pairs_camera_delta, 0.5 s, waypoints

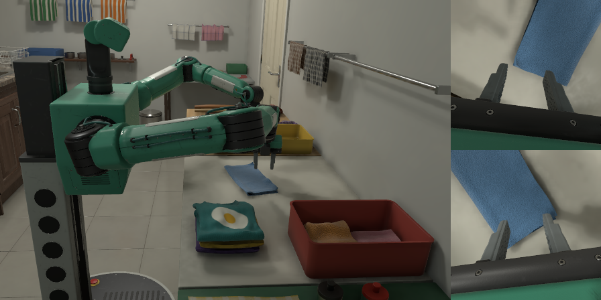R 138 55 1349, 1 80 60, 100 4 -7, 46. L 111 -18 1544, 1 99 16, -86 9 -50, 50. Base. Camera 610, 3 -94 -34

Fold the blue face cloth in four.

R: position x=-58 y=-11 z=+33 rotation rx=+1.0 ry=+32.8 rz=+10.4 | L: position x=+1 y=+8 z=-7 rotation rx=+3.9 ry=-19.6 rz=+1.1 | base forward=+0 left=+0 turn_left=+0.0
